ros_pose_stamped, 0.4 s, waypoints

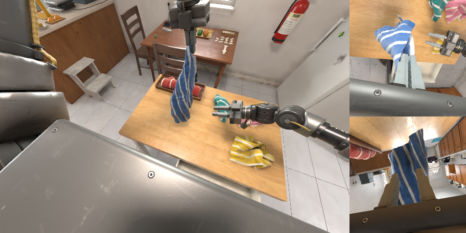R 517 -41 1024, 0 92 -39, -100 0 0, 29. L 539 129 1294, 0 -21 -98, -1 -98 21, 2. Base. Camera 115 26 1519, 50 20 -84, 37 -93 0
right_pose: {position: {x: 0.5173, y: -0.0412, z: 1.0236}, orientation: {x: -0.592, y: 0.588, z: 0.389, w: 0.389}}
right_gripper: {position: 0.0294}
left_pose: {position: {x: 0.5387, y: 0.1293, z: 1.2940}, orientation: {x: 0.995, y: -0.007, z: -0.001, w: 0.103}}
left_gripper: {position: 0.0019}
base: {forward: 0.0000, left: 0.0000, turn_left: 0.000}

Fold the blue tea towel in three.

right_pose: {position: {x: 0.5168, y: -0.0398, z: 1.0208}, orientation: {x: -0.588, y: 0.586, z: 0.395, w: 0.393}}
left_pose: {position: {x: 0.5398, y: 0.1319, z: 1.2932}, orientation: {x: 0.980, y: -0.169, z: 0.018, w: 0.103}}
left_gripper: {position: 0.0017}
base: {forward: -0.0002, left: 0.0000, turn_left: 0.000}
